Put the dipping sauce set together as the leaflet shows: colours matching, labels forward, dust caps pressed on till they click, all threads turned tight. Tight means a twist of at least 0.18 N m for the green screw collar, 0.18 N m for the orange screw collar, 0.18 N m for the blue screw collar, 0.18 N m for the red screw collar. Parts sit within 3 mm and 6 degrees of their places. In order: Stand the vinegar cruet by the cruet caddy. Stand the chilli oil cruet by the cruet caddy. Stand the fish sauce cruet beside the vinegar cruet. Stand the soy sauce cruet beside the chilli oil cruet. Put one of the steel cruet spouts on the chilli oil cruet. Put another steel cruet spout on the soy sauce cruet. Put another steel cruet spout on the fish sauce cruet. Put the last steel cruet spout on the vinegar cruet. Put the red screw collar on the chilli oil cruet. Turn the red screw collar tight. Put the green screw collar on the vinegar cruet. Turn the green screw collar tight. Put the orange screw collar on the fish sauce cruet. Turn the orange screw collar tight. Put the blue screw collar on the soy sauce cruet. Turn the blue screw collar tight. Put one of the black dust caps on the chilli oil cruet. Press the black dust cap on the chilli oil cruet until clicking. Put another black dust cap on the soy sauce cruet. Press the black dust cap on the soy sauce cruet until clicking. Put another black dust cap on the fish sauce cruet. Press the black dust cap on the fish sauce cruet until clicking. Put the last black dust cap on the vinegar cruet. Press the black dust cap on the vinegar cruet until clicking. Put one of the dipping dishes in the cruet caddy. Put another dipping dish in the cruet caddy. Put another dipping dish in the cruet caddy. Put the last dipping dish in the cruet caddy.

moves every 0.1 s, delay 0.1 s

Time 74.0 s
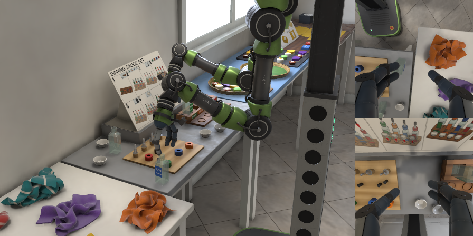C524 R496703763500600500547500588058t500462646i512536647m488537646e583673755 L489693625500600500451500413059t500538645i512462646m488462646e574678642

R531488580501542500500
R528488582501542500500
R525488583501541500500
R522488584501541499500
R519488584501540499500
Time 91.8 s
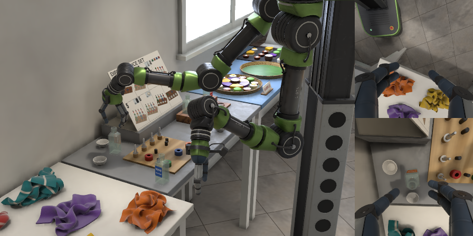C524 R431704706500600500593500463058t500462645i512537647m488537647e533656711 L519693563500600500484500401059t500538645i512462646m488462646e593678608

hold
R500503502500499500500
R498509503500498500500
R498519503
R499529502
R500536501
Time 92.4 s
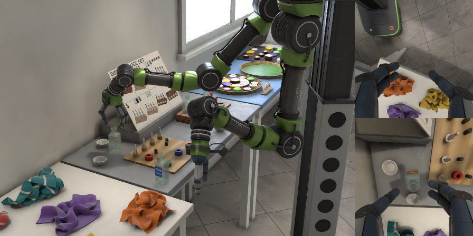C524 R430708707500600500593500464058t500462645i512537647m488537647e533656711 L519693563500600500484500401059t500538645i512462646m488462646e593678608

R501537500
R501531500
R502522500
R501512500
hold
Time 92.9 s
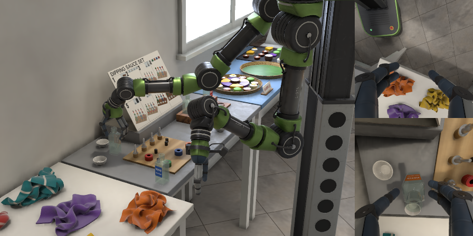C524 R430721707500600500593500464058t500462645i512537647m488537647e532655711 L519693563500600500484500401059t500538645i512462646m488462646e593678608

hold
hold
R501499501500499500500t500504500i500496500m500496500
Rt500505500i500495500m500495500
Ri500495500m500495500
Rt500505500i500495500m500495500
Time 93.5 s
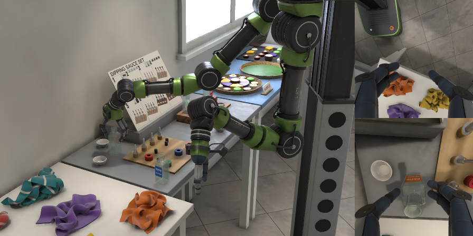C524 R430722707500600500594500465051t500466645i512534647m488534647e532655711 L519693563500600500484500401059t500538645i512462646m488462646e593678608

Rt500505500i500495500m500495500
Rt500505500i500495500m500495500
Rt500505500i500495500m500495500
R502498500t500500501i500499500m500499500
R503493499t500507498i500494498m500494498
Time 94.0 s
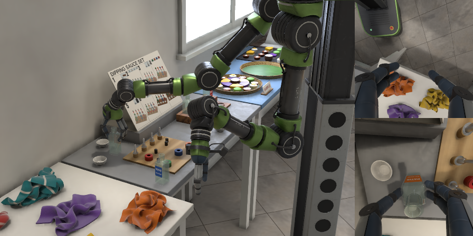C524 R430722707500600500594500465042t500470646i512529647m488529647e532655711 L519693563500600500484500401059t500538645i512462646m488462646e593678608

R506486498t500515496i500489497m500489497
R515474492t500521493i500485496m500485496
R528464487500501500500
R542458491500505500500i500484496m500484496
R552457502500510500500
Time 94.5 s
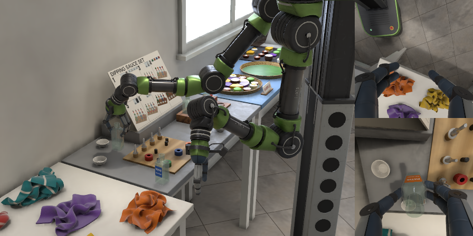C524 R436714705500600500593500464038t500473645i512528646m488528646e537659711 L518693563500600500484500401059t500538645i512462646m488462646e593678608

R558463524500517500500
R560471544499524499500
R561477558500528499500
R562479564500530499500
R562480565500531499500
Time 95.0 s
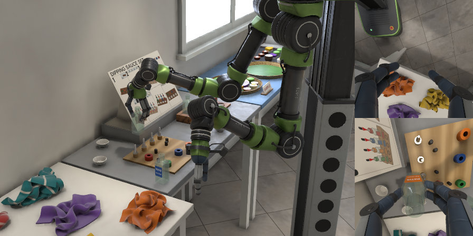C524 R458701718499600500580501440038t500473645i512528646m488528646e554669715 L519693563500600500484500401059t500538645i512462646m488462646e593678608

R562480566500532499500
R560480567500532499500
R558480569500532499500
R555480571501532499500
R553480572501532499500
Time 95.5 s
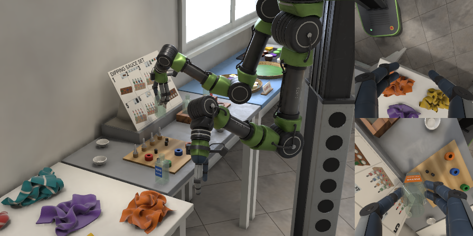C524 R484692749499600499543500410038t500473645i512528646m488528646e568675722 L519693563500600500484500401059t500538645i512462646m488462646e593678607

R551480574501532499500
R550480575500532499500
R547479576500532499500
R545479578500532499500
R543479579501532499500
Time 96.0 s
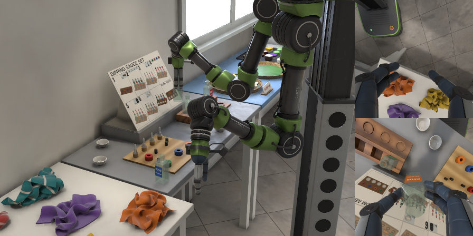C524 R501685777499600499503499400038t500473645i512528646m488528646e570675729 L519693563500600500484500401059t500538645i512462646m488462646e593678607

R543483579501532499500
R541494576501530499500
R538510570501528499500
R530535556501522499500
R522556539501516499500
